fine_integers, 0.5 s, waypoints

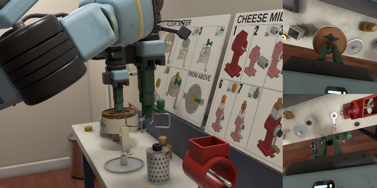R 454 -328 240, 0 1 -100, -2 -100 -1, 20. L 500 72 139, 0 1 -100, 0 -100 -1, 19. Base. Camera 207 -1016 388, 32 93 -19, 94 -33 -5
45428,-32786,24026,-31316,291,22,2043,50043,7233,13941,-31338,13,33,1893,0,0,0

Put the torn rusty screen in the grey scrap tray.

45411,-32791,24041,-31320,285,18,0,50447,9175,20452,-31330,3,47,0,-18,-2,0
